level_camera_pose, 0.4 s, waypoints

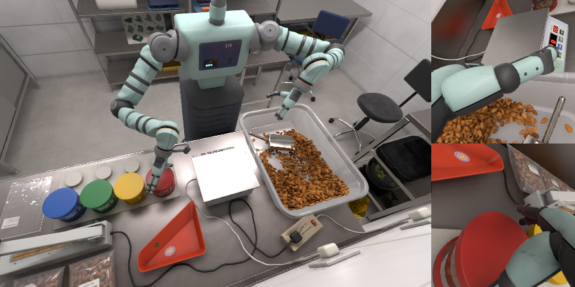R -162 744 336, 0 100 3, -46 3 -89, 81, tips 15 -20 99, 22 119 84, 3 117 96. L 305 572 569, -10 96 25, 44 -18 88, 26, tips 85 -31 68, 19 -68 88, 4 -71 93. Base. Camera 838, 6 82 56, 100 -7 0
R460686334500600503454503411081t500500500i500500500m500500500 L576643392490596525544482588026t500500500i500500500m500500500 B500500500

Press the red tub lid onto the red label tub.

R460676334500600500454500411081t499496499i500498502 Lm500500501
